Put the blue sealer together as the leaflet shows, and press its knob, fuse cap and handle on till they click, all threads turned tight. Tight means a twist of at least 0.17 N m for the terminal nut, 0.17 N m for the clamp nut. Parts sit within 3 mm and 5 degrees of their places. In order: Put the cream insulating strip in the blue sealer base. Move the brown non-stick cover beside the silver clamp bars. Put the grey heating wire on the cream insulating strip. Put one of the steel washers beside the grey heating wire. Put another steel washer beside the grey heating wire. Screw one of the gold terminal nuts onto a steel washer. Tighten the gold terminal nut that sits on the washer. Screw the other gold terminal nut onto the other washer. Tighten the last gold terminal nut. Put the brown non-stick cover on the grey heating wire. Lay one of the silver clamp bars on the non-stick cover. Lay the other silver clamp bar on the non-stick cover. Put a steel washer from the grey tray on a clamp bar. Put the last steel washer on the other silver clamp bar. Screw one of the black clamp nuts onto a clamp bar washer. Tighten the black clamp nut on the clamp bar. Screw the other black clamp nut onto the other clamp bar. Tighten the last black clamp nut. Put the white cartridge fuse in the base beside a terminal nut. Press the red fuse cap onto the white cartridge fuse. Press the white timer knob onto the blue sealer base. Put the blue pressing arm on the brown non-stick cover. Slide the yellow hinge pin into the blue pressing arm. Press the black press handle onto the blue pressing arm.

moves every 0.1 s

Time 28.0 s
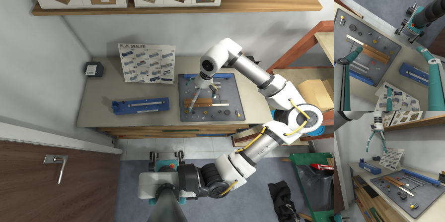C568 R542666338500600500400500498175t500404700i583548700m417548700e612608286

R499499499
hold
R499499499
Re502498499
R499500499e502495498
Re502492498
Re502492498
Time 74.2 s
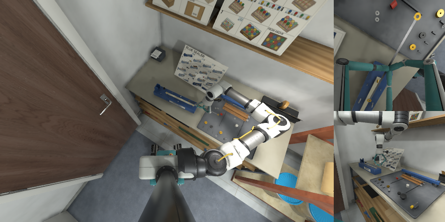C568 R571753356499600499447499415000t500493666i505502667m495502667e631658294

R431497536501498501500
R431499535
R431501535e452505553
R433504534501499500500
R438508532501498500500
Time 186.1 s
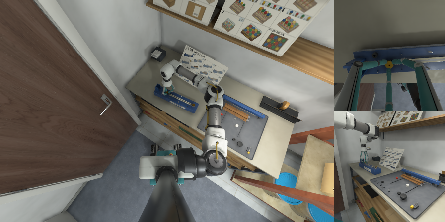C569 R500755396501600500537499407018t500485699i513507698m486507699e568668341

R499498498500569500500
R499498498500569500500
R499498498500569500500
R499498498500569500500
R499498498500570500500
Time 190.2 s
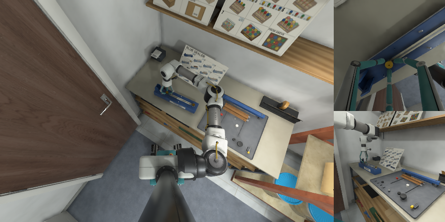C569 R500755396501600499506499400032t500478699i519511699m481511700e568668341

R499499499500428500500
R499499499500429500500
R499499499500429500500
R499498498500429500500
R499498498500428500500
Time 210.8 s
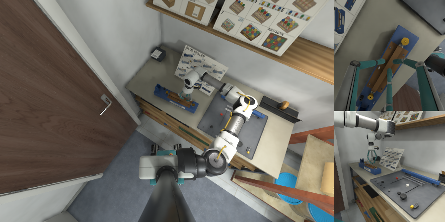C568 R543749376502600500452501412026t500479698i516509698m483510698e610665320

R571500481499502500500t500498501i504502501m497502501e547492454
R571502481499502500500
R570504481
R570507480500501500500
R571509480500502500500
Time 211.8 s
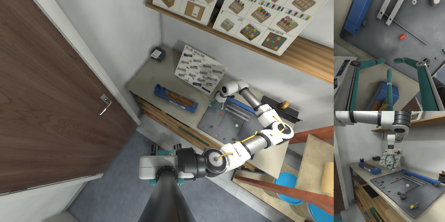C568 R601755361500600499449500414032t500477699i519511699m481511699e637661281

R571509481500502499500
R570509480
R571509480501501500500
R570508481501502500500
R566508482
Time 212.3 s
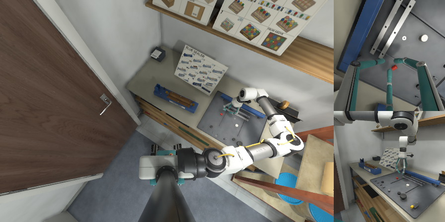C568 R631759354500600500447500415032t500477699i519511699m481511699e641659268

R558508484
R543510488
R527511492
R512510495
R504508498
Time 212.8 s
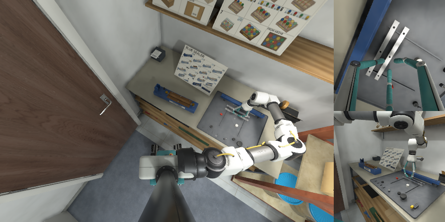C568 R652764348500600500446500416032t500477699i519511699m481511699e641659265

hold
hold
hold
hold
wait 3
R499506499499500500500
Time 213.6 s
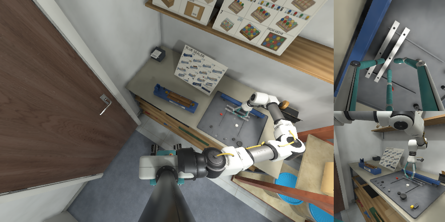C568 R653766348500600500446500416032t500477699i519511699m481511699e641660265

R499513500
R498515500
R498510500
R499504499
hold
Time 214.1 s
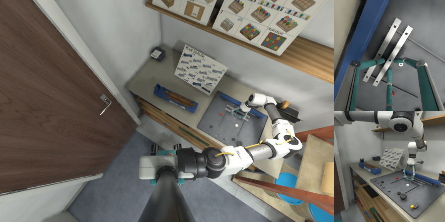C568 R653771348500600499446499416032t500477699i519511699m481511699e640661268

R499499499
hold
Rt500505500i496498500m504498500
hold
Rt500505500i496498500m504498500
Rt500505500i496498500m504498500
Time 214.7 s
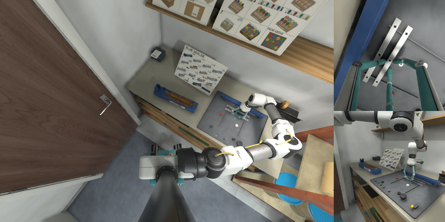C568 R653771349500600499446499416024t500482699i516509699m484510699e640662268

Rt500505500i496497500m504498500
Rt500499500i496497500m504497500
Ri495496500m504497500
Rm504496500
Ri495496500m504497500
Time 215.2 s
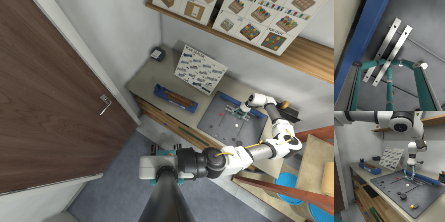C568 R653771349500600499446499416017t500480700i510507700m489507700e640661268

Ri495496500m504496500
Ri494496499m505496499
Ri494495499m505496499
Ri499498499m505496499
Ri498498499m501498499
Rt500509497i491493495m508495496
Rt500515495i483489492m515490493
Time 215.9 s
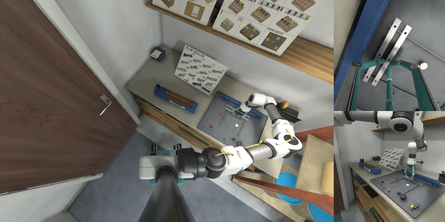C568 R653771349500600499446499416010t500479700i505504700m495504699e640661268

Rt500519493i478486489m520487490
Ri480487490m519488491
R499498499t500511497i483490492m516491493
R499494499t500512496i482489491m517490492
R499487499t500513496i481488491m518489491
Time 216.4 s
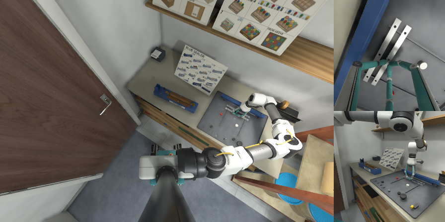C568 R653770349500600499446499416004t500484698i503503699m496503699e640661268

R498477499t500514496i480488490m519489491
R498476499
R499483499
R499492499
Rt500514495
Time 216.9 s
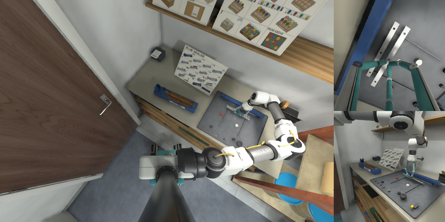C568 R653764349500600499446499416003t500484698i503502699m496502699e641659266

hold
hold
hold
R487490501
R473482504
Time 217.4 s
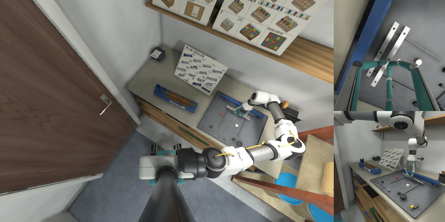C568 R652763349500600499446499416003t500485698i503502699m496502699e641659265

R455472507500499499500
R442468509
R433469511499499499500e498497513
R429473512499499499500e497497519
R427478513
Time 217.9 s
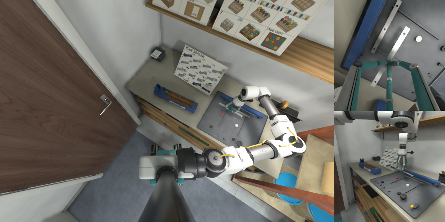C568 R631753353501600499446500416003t500485698i503502699m496502699e640658268

R426482513500498499500
R425485513500498499500
R425487513500498499500
R424488513499499499500
R424490512499499499500
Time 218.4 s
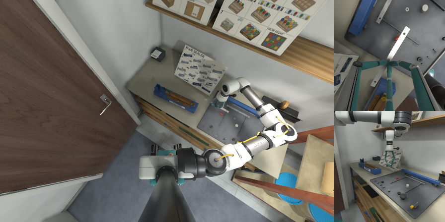C568 R597746359504600499449501414003t500485698i503502699m496502699e636659283

R424492513500499499500
R424494513500498499500e473503550
R424495513500498499500
R424497512500498499500
R424498512500499499500
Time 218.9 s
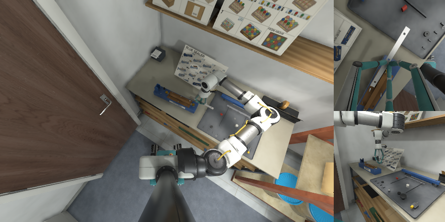C568 R565743365506600498451501413003t500485698i503502699m495502699e624661305

R424499512500499499500
R424502513500499499500
R425506513500498499500
R430511511
R437515509500499499500
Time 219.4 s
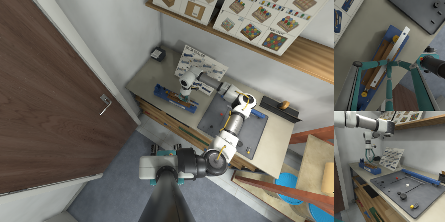C568 R534745371508600498452502412003t500485698i503502699m495502699e603665326

R454517507
R469516504
R485513502
R494508500501499500500
R498504499
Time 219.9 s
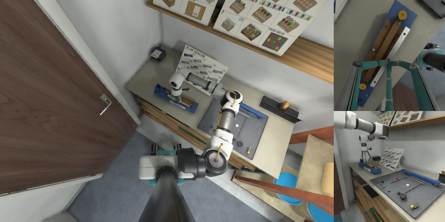C568 R521752373508600498453502412003t500485698i503502699m495502699e592669332

hold
hold
hold
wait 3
R499501499500500499500
R499504499500499498500
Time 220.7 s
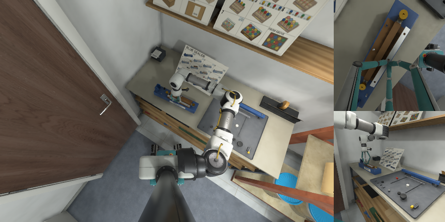C568 R521753373509600498453502412002t500485698i503502699m495502699e592669332

R499506499
R499506499t500508498m520492491
R500507499
R500508499t500497503i499502501m502503501e499501500
R499507499t500498503
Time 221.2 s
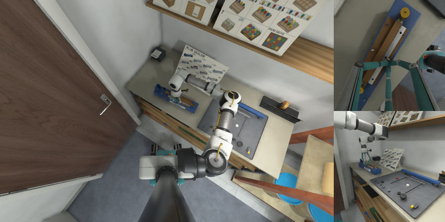C568 R521757373510599498454503411001t500489698i504500699m495500699e591670333

R499505499m503502501
Rt500503501
R499501499t500504500
Rt500505500
Rt500505500
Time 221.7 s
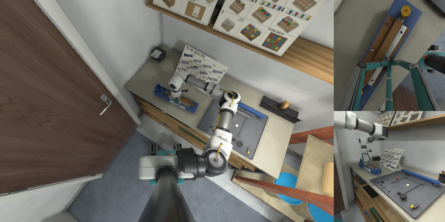C568 R521758373510599498454503411000t500492700i505502700m495502701e590670333

Rt500505500
R499496499t500503499i494497498m506497498
R499487499t500505498i491495497m508495497
R499481499
R499483499t500505498
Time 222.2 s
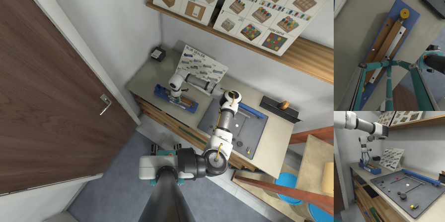C568 R521754373510599498454503411000t500493700i504502701m495502701e591669333

hold
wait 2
Ri493497497m507497497
Rt500508499i496499499m508496499
Rt500532498i496500504m507496504
Rt500562488i492500509m505496507
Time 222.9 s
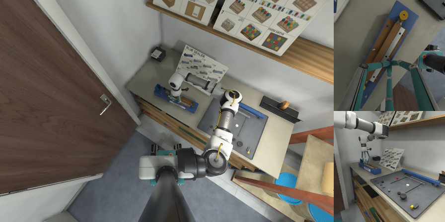C568 R521753373510599498454503411000t500498702i506506703m495505704e591668333

Rt500575475i488498507m498497509
Rt500564471i492493504m506490503
Rt500526483i496500501m504498502
Rt500510492m505499500
Rt500498502i495497496m503500498
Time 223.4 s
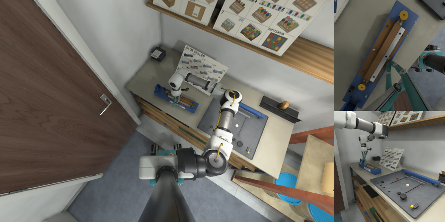C568 R521753373510599498454503411048t500577674i501508713m494500713e591668333

Rt500478515i500497485m502501487
Rt500447524i506498461m498505463
Rt500439520i511499444m490510443
Rt500451510i513501454m487512452
hold
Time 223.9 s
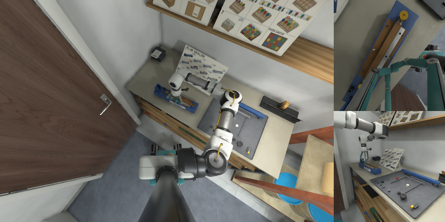C568 R521753373510599498454503411013t500516698i510505657m489504656e591668333

Rt500488501i503503490m497504491
Rt500495500i502501495m499501497
hold
R497494501500505500500m500500499
R493488504501511500500
